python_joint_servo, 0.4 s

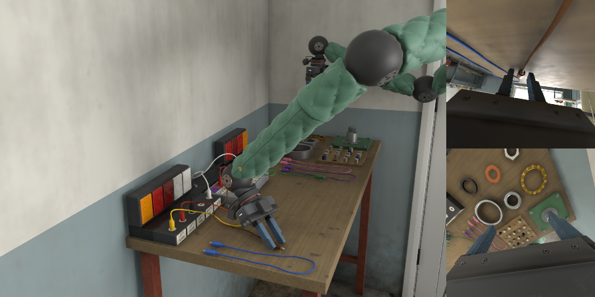R joints 50 6 -36 79 34 -116 39, 887 5 255, 0 0 -100, 0 -100 0, 110. L joints 57 79 -101 75 91 -91 -4, 404 842 16, -71 1 -70, -2 -100 0, 28. Torso joints 899. Camera -274 1626 604, 71 -64 -30, -67 -74 -3
right.servo_j([0.875, 0.096, -0.633, 1.376, 0.596, -2.028, 0.674])
right.gripper.move(0.110)
left.servo_j([0.992, 1.371, -1.765, 1.313, 1.589, -1.591, -0.071])
left.gripper.move(0.028)
torso.move(0.899)

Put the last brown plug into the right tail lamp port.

left.servo_j([0.992, 1.372, -1.764, 1.314, 1.588, -1.589, -0.069])
left.gripper.move(0.000)
